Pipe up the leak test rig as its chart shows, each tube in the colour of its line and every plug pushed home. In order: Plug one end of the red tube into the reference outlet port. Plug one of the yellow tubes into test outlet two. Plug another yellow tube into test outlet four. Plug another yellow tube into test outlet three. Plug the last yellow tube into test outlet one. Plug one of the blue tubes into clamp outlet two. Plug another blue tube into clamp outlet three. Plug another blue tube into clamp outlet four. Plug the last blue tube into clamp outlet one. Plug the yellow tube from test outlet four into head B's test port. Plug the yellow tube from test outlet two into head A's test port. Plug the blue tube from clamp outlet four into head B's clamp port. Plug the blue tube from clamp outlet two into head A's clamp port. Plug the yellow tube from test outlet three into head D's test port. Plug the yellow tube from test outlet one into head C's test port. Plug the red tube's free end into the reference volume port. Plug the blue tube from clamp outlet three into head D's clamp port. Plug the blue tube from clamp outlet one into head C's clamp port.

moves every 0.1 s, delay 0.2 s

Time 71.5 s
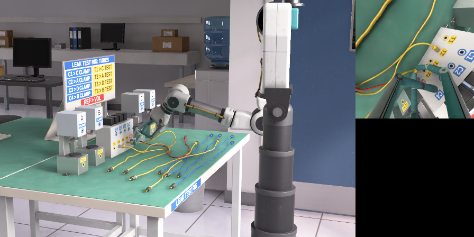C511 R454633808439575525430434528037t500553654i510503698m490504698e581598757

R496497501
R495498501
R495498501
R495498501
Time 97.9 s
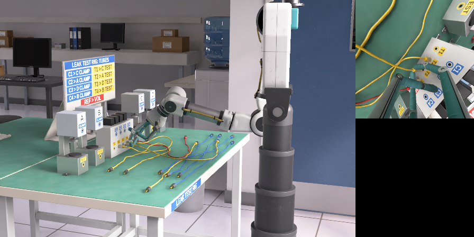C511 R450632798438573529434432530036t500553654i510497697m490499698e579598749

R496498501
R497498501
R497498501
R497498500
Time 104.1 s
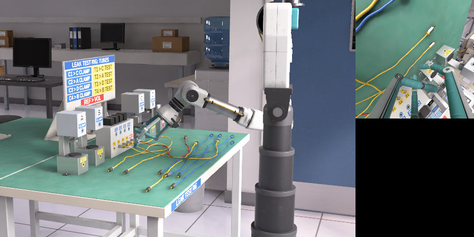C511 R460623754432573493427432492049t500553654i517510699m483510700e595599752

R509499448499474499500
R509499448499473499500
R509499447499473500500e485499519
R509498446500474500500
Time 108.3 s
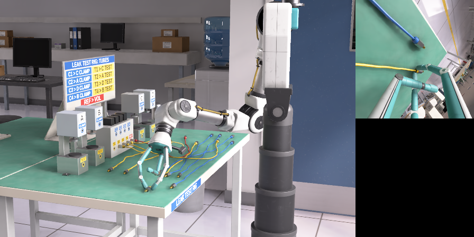C511 R474640676480574436477433430038t500553654i511505699m490505699e571597761

R501489499
R500483499
R500478499e497500499
R500476499e496500498
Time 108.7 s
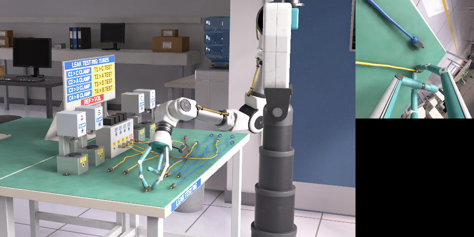C511 R474639676480574436477433429037t500553654i511503699m490503699e571597761

R501481498
hold
hold
hold
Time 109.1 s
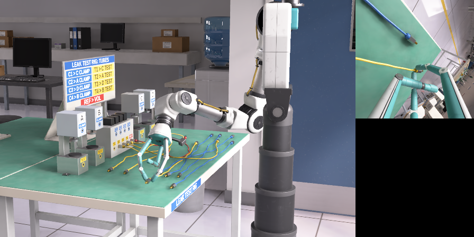C511 R474632676480574436477433429037t500553654i511503699m490503699e570597761

hold
R499487508500504500500
R497475519500508501500
R494470535500515501500
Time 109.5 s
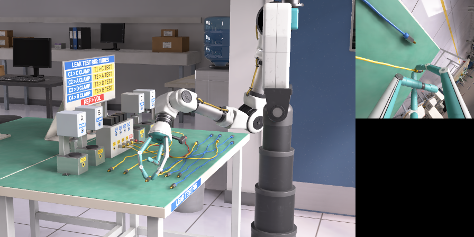C511 R474631676480574436477433429037t500553654i511503699m490503699e569597761

R492474547500520500500
R491483555500523500500e526503508
R490491556500525500500
R490496554500525500500
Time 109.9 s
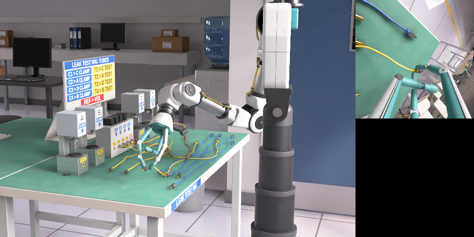C511 R472623686471574439468433433037t500553654i511503699m490503699e573597763

R490498552501526500500
R491499550501526500500
R491499549501526501500
R491499547500526501500
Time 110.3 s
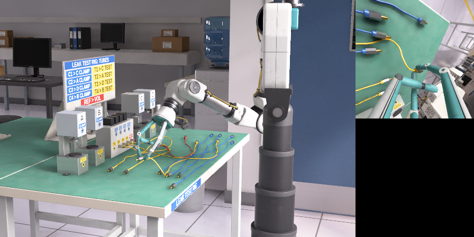C511 R467621705456574449450433445037t500553654i511503699m490503699e582598764

R491499546500525501500e517502483
R490499545500525500500
R490499546501526500500
R490500546501526500500
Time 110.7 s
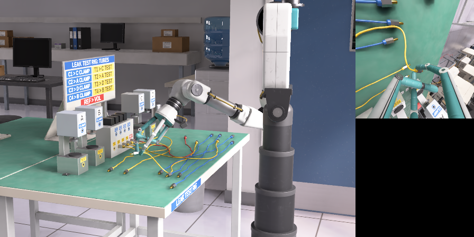C511 R463621722443574464437432462037t500553654i511503699m490503699e589599761

R490499546501526500500
R490499546501526500500
R489498548501526500500
R488499549501526501500
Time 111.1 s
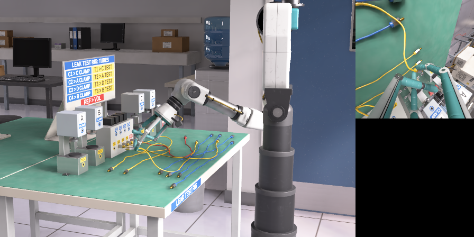C511 R459621739435574482428433481037t500553654i511503699m490503699e591599754

R487499551501526501500
R487502554501526501500
R486506555500525500500
R485518548500523500500
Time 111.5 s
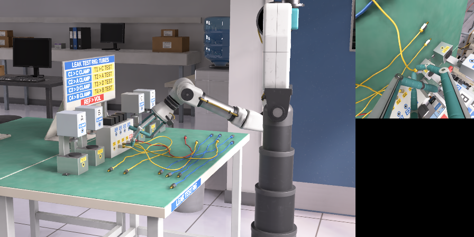C511 R454621757433574502426433503037t500553654i511503699m490503699e588599748

R483527538501520500500
R482529525501513500500
R482523515
R488513508
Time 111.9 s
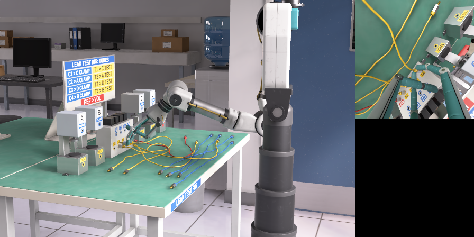C511 R449626774436574519429433522037t500553654i511503699m490503699e581599744

R494506503
hold
hold
hold
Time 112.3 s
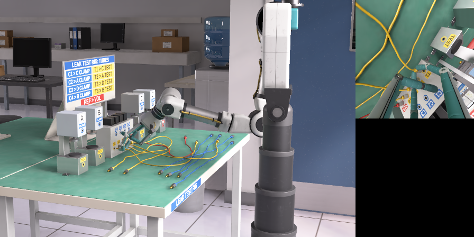C511 R444632779437574523431433526037t500553654i511503699m490503699e577598744

R498499500
R496499501
R494498502
R495499502
R496499501
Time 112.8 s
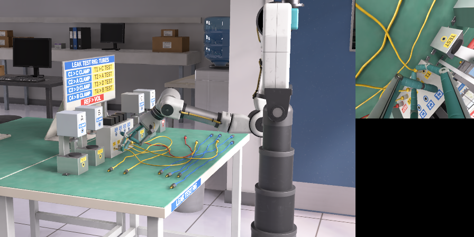C511 R444632779437574523431432526037t500553654i511503699m490503699e576598744

R496498501
R496497500
R496497501
R496498501
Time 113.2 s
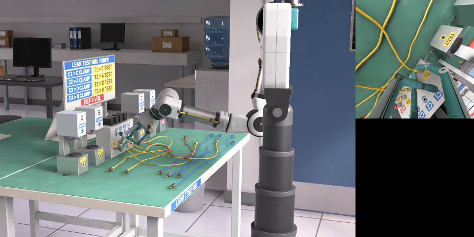C511 R442633780437574523431432526037t500553654i511502699m490503699e575598745

R496498501
hold
R497498500
hold
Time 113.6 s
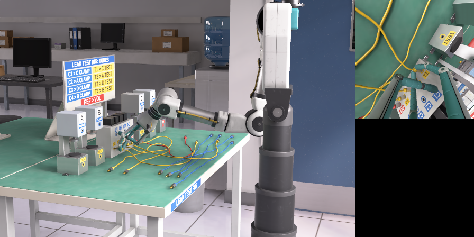C511 R441632780437574523431433526036t500553654i511500698m490500698e573598745

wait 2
Ri483502496m517501496
Ri478503494m521504495
Ri477503493m522503494
Ri477502492m523502492
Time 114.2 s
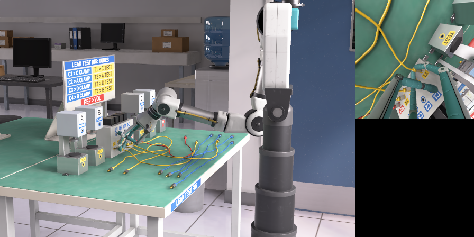C511 R441632780437574523431433526036t500553654i510499698m490499698e573598745

Ri477502492m523502492
hold
hold
hold
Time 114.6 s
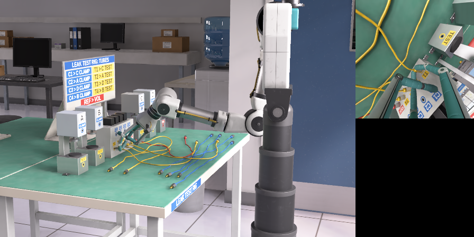C511 R440632781437574523431433526034t500553654i509500698m492501698e573598745

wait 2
R498497499
R496497500
R493496500
R492496501
R490496502
R489496503
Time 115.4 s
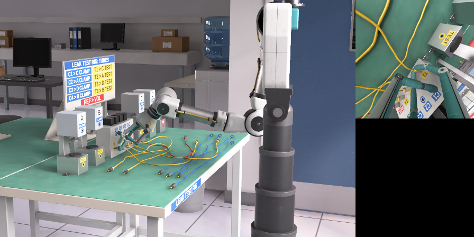C511 R440632781437574523431433526034t500553654i509500698m491500698e572598745

R489496503
R489496503
R490497503
Ri490505499m510505499
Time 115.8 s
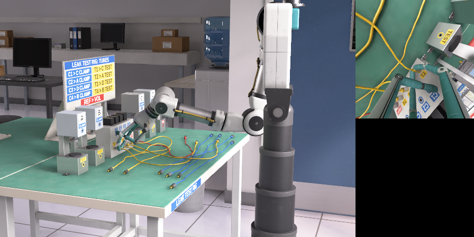C511 R438632781437574523430433526034t500553654i508497697m492497697e570597746

Ri484507498m516507498
Ri482505497m519505497
Ri482505497m519505497
Ri481505496
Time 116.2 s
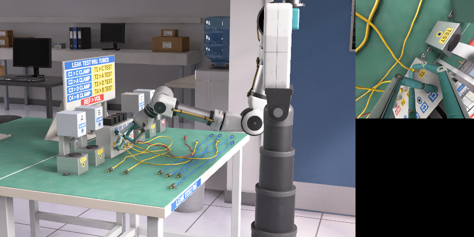C511 R437631781437574523430433526037t500553654i508494696m491494696e569597746

Ri480504495m521504495
R496500501
R500501499
R504502498
R507503496
R507503496
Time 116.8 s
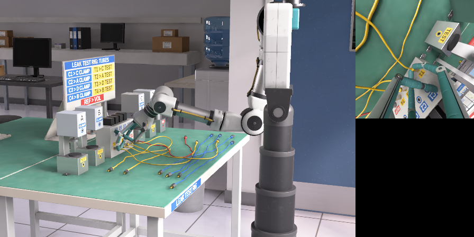C511 R437631781437574523431433526038t500553654i509493697m492493697e569597746

hold
Ri488502496m511503496
Ri482503494m515505495
Ri478503493m519505494
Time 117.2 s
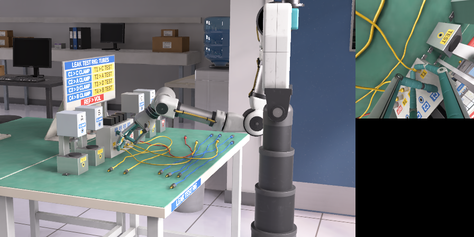C511 R439632781437574523431432526035t500553654i510499699m491499700e572598746

Ri477502492m523502492
Ri494506497m506507497
Ri503510498m497511498
Ri504509498m496509498
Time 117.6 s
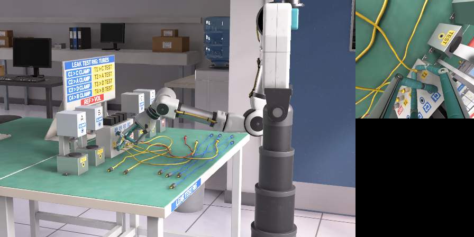C511 R439632780437574523431433526036t500553654i509503699m490503700e572598745

Ri508506499m491506499
Ri509500501m491499501
Ri505497502m496497502
Ri501497502m500497502
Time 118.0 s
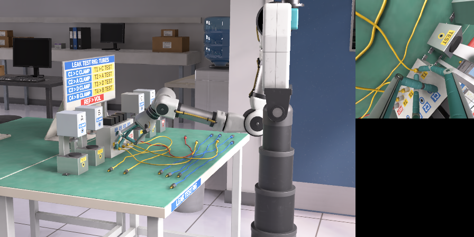C511 R439632781437574523431432526048t500553654i513513697m486513697e572598745

Ri498498501m502498501
hold
Rm501500500
hold
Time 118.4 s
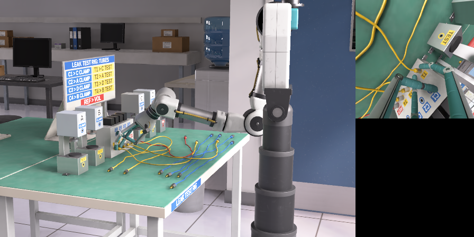C511 R439632781437574523431432526049t500553654i517510699m482510699e572598745

hold
R511489498
R523481499500501500500
R538477508500505500500
R549479520500510500500
R553486533500514500500
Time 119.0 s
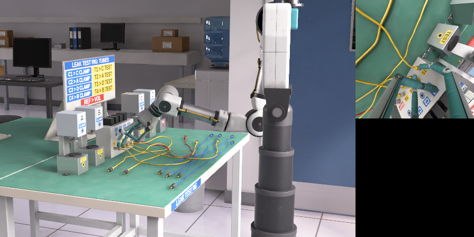C511 R443629781437574524431432526049t500553654i517509699m483510699e574598745

R554491541500517500500
R553496544500520500500
R553497546501522500500
R553498546501523499500
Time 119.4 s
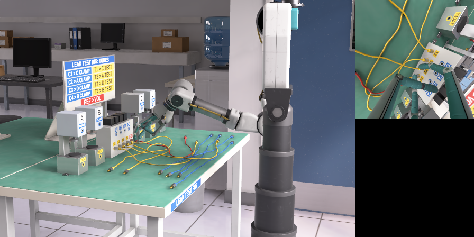C511 R460624792441574533436432537049t500553654i517509699m483510699e584599742

R553498546501524499500
R552498546500525499500
R551499546500526500500e505498493
R550498546500526500500
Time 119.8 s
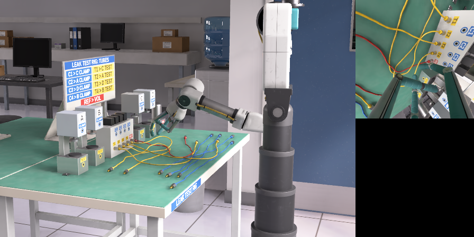C511 R478624809451574547447433552049t500553654i517509699m483510699e591598739

R550498546501526500500
R549498545501526499500
R549498545501526499500
R549498546500526499500
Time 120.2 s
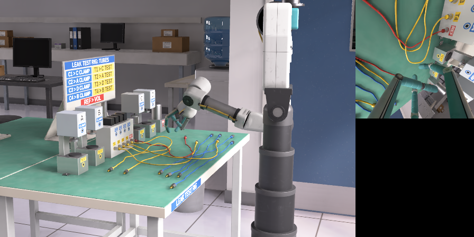C511 R496624825467574558465433565049t500553654i517509699m483510699e592598736

R550498547500525500500e489502511
R550498547500525500500e489502516
R551498548501525500500
R551498548501524499500
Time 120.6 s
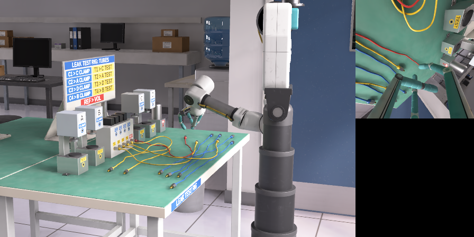C511 R513624841485574565484433573049t500553654i517509699m483510699e589598737

R551498548500523499500
R551498549500522500500
R550500548500521500500e491501532
R546505543500518500500
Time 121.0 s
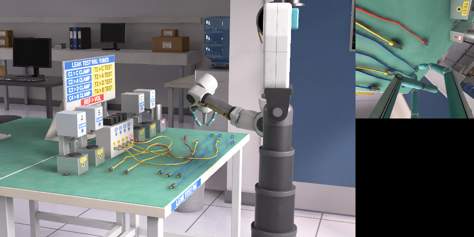C511 R531624858503574567504433574049t500553654i517509699m483510699e585599743

R538512536500515500500
R526518523500510500500
R514521512501506500500
R506516503
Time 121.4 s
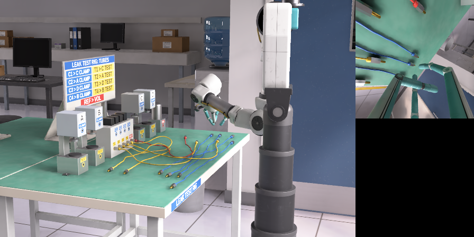C511 R546627872516575564519434572049t500553654i517509699m483510699e582599753

hold
hold
hold
hold
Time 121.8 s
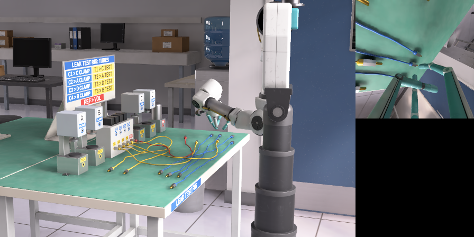C511 R548632874519574564522433571049t500553654i517509699m483510699e582599754

R500509499
R500519500500500499500
R500524500
R500521500
R500513500500501500500
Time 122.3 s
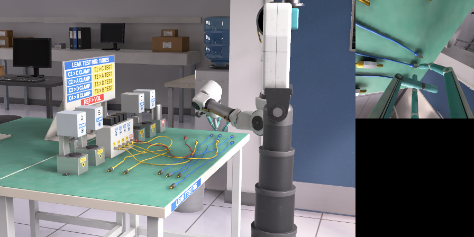C511 R548634874519574564521433571049t500553654i517509699m483510699e583599753

hold
hold
hold
hold
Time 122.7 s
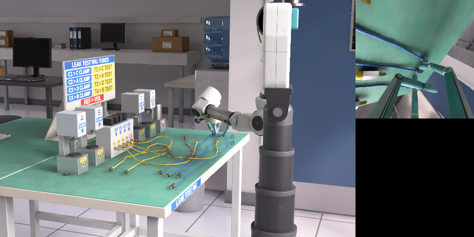C511 R548640874520574564522433571049t500553654i517509699m483510699e583599753

Ri492496499m508495499
hold
Ri492495498m508495498
Ri491495498m509495498
Rm510495497
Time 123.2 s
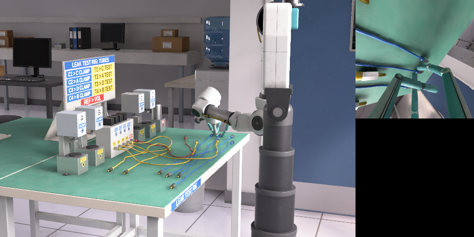C511 R548640874520574564522433571040t500553654i511506699m488506699e583599753

Rm509496498
hold
Ri492497497
Rm508498497
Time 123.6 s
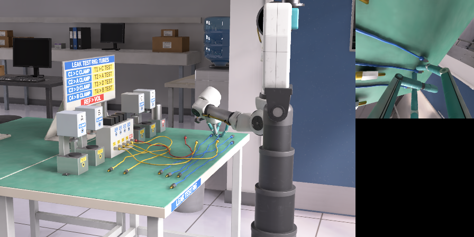C511 R548640875520574564522433571038t500553654i511505699m490505699e583599753

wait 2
R500499498
R500498498
R500495499
R501492499
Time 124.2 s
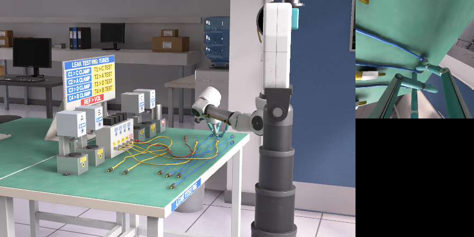C511 R548640874520574564522433571038t500553654i510505699m490505699e583599753

R501487499
R501483499e501500506
R501478499
R501476499
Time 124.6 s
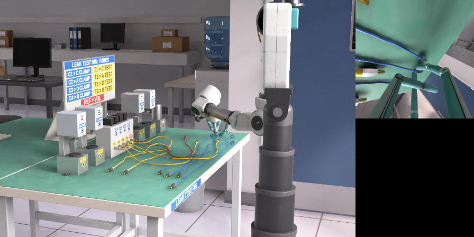C511 R548638874520574564522433571037t500553654i511504699m490504698e582599753

R500481499
hold
hold
hold
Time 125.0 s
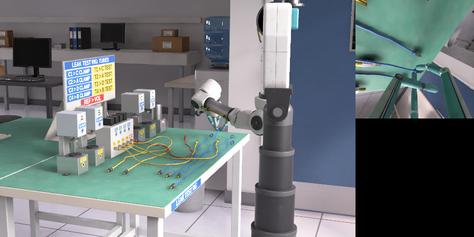C511 R548631874520574564522433571037t500553654i511504699m490504698e582599754

R501498499
hold
R498492496500498500500
R492480490500495500500
R481472479500490500500
R470469468500486500500
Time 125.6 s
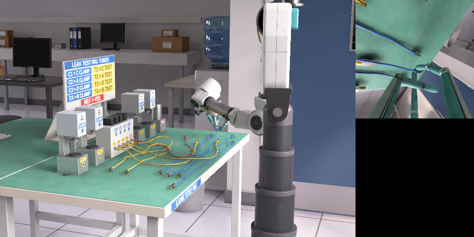C511 R548630874520574564521433571037t500553654i511504699m490504698e582599755

R460475458500482500500
R455482454500479500500e508500479
R453490452499477500500e512500479
R454493452499476500500e515500482
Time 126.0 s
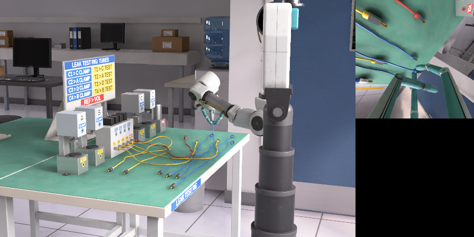C511 R538622866511574566511433573037t500553654i511504699m490504698e582599750

R454495453499475500500
R455495455500475501500
R456495456500475501500
R458495457500475501500
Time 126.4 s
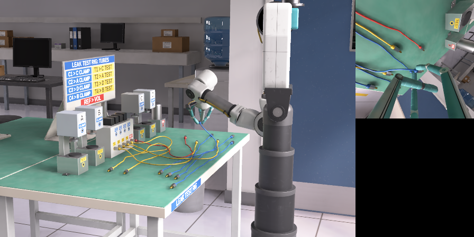C511 R522619850493575566491434574037t500553654i511503699m490504698e586599743

R458495458499475500500
R458495459499475500500e510500504
R458495459499475500500e508501508
R458496458499475500500
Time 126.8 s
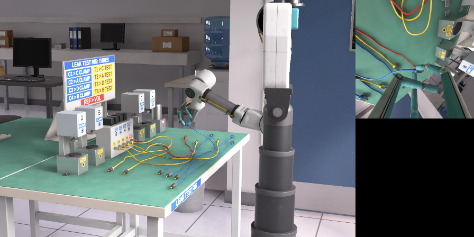C511 R506618836475575562471434569037t500553654i511503699m490504698e589598739

R457496458500474500500
R455495457500474500500
R454495456499475501500
R452495455499475501500
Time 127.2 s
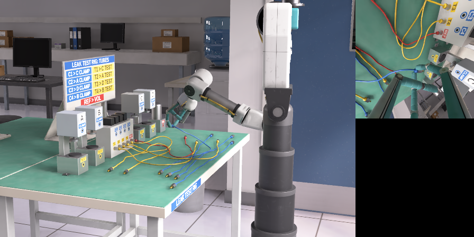C511 R491617822459575552452434558037t500553654i511503699m490504698e591599742

R451495454499476500500
R449495454500476500500
R450497457500479500500
R452500463500482500500
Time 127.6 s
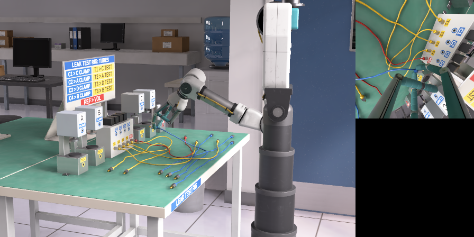C511 R474616807446575538438434543037t500553654i511503699m490504698e588599745

R457504473499487501500
R465508485
R477508494
R488504498
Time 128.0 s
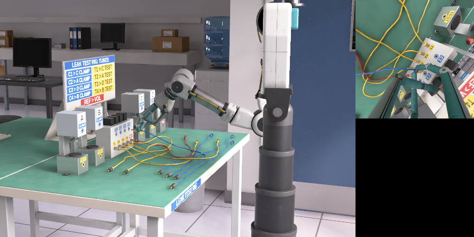C511 R457616794440576526430435529037t500553654i511503699m490504698e579599749

R496501499500499500500
hold
hold
hold
